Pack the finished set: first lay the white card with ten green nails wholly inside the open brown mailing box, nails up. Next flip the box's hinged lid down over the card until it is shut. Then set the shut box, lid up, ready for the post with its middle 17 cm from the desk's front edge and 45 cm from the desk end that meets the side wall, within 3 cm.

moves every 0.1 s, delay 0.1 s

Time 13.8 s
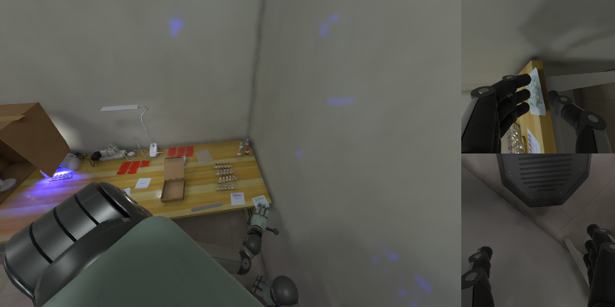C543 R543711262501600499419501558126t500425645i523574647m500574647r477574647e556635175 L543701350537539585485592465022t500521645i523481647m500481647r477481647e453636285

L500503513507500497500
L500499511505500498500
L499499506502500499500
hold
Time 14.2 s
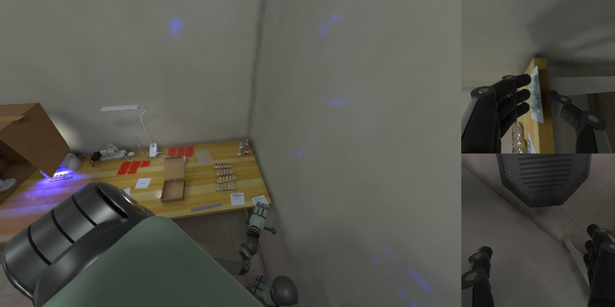C543 R543711262501600499419501558126t500425645i523574647m500574647r477574647e556635175 L543703355538526589490597476022t500521645i523481647m500481647r477481647e460636284

hold
hold
Lt500497500i500504500m500504500r500504500
Lt500495500i500505500m500505500r500505500
Li500505500m500505500r500505500
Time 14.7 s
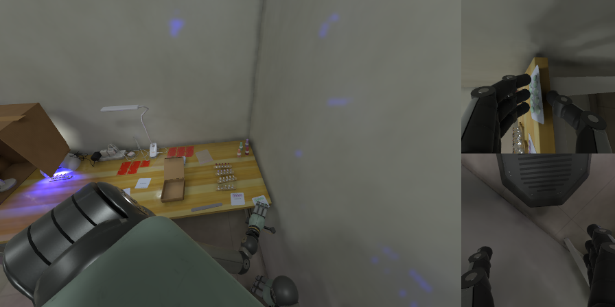C543 R543711262501600499419501558126t500425645i523574647m500574647r477574647e556635175 L543703355538526589490597476020t500520645i523483647m500483647r477483647e460637284

Lt500495500i500505500m500505500r500505500
Lt500495500i500505500m500505500r500505500
Lt500495500i500505500m500505500r500505500
Lt500495500i500505500m500505500r500505500
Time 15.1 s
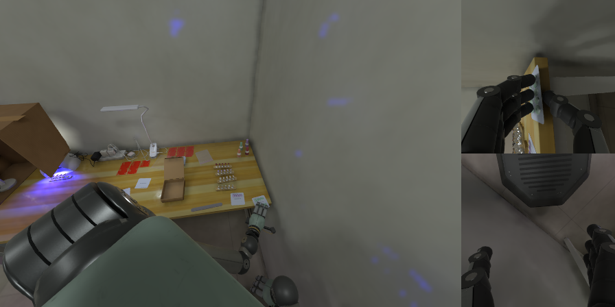C543 R543711262501600499419501558126t500425645i523574647m500574647r477574647e556635175 L543703355538526589490597476010t500515645i523488647m500488647r477488647e460637284

Lt500495500i500505500m500505500r500506500
Lt500495500i500505500m500506500r500501500
Lt500499499i500501499m500502499r500502499
Lt500497498i500501499m500503498r500503498
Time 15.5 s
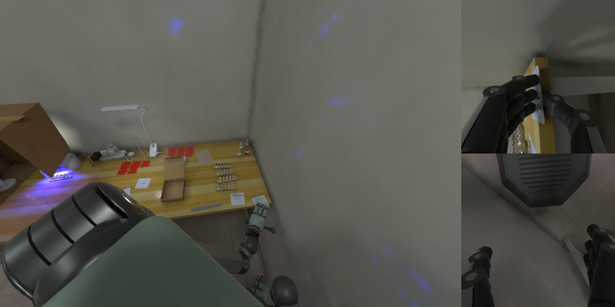C543 R543711262501600499419501558126t500425645i523574647m500574647r477574647e556635176 L543703355538526589490597476001t500511645i523494647m500492648r477491648e460637284

Lt500494497i500502499m500504498r500505498
Li500502499m500504498
hold
Li500502499m500504498r500505498
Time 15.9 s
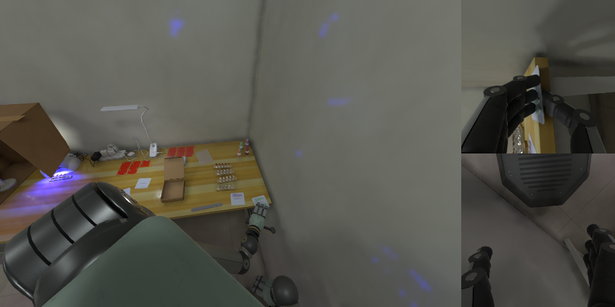C543 R543711262501600499419501558126t500425645i523574647m500574647r477574647e556635175 L543703355538526589490597476000t500510644i523494646m500492647r477491647e460636284

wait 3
L499500500
hold
hold
L499487500
L499474500
L496468501
L491467502499500499500
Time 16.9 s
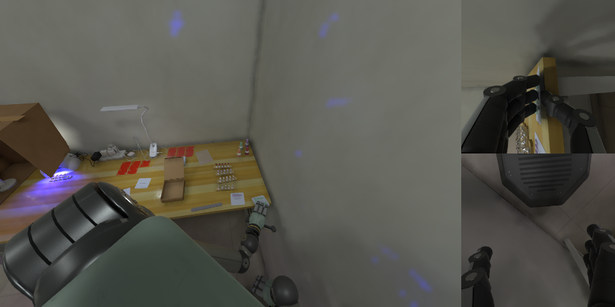C543 R543711262501600499419501558126t500425645i523574647m500574647r477574647e556635175 L543696356538526588490596476000t500509644i523494646m500493646r477493646e453636287

L479469508497500498500e463492518
L468472513495500498500m500504499r500501500e454487522
L460476516494500497500e449483521
L457478517494500496500e448478520
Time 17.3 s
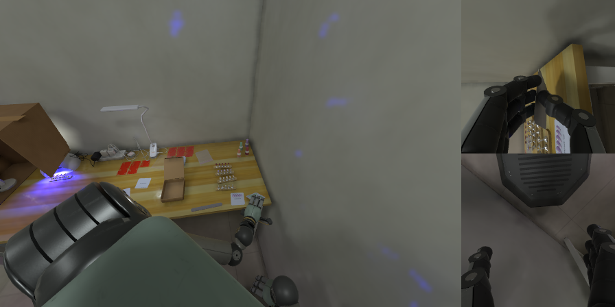C543 R543711262501600499419501558126t500425645i523574647m500574647r477574647e556635175 L534685359539530587491595471000t500508644i523495646m500493646r477495645e440633293

L455479518493500497500i500501500r500502500
L456479518493501497500
L456480517493501497500
L455481517493500497500m500505498r500501499
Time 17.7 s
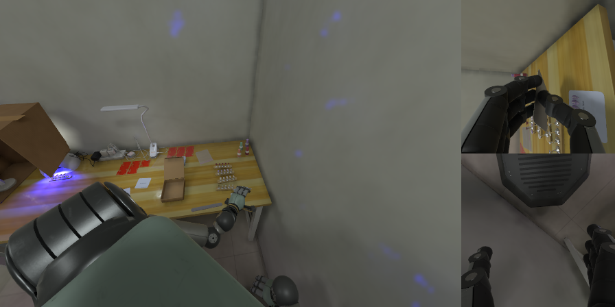C543 R543711262501600499419501558126t500425645i523574647m500574647r477574647e557635175 L513675367541538583496592460000t500508644i523496645m500493647r477496646e412617303

L455483516493500497500e459452521
L453485516493500496500e462445522
L452488515492500496500
L451490513492500497500
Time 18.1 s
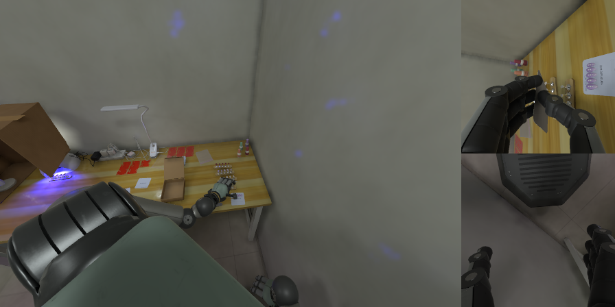C543 R544711262501600499419501558126t500425645i523574647m500574647r477574647e557635175 L496669373543544579500587451000t500508644i523496645m500493647r477496645e399600310

L451493511492501497500
L451496510492501496500
L450499509492500496500
L449501508491500496500
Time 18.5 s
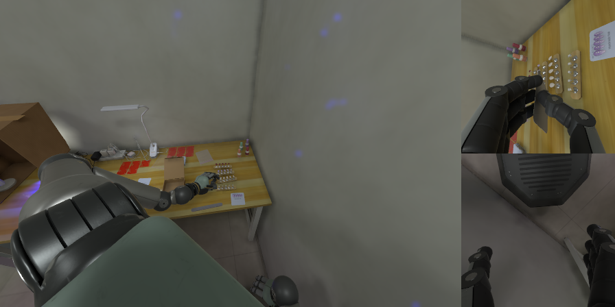C543 R544711262501600499419501558126t500425645i523574647m500574647r477574647e557635175 L475666378546551573504581441000t500508644i523496645m500493647r477496645e390575316

L449503506491500497500
L450505505491500497500
L450506506492500496500
L449507505492500496500
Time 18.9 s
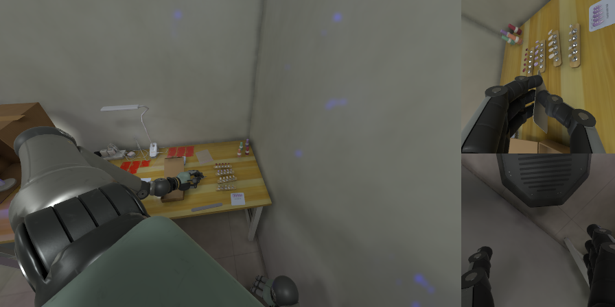C543 R544711262501600499419501558126t500425645i523574647m500574647r477574647e557635175 L450668382550558564509570430000t500508644i523496645m500493647r477496645e389556321

L449507505492500497500
L450507505491500497500
L450507505491500496500
L454506504492500497500
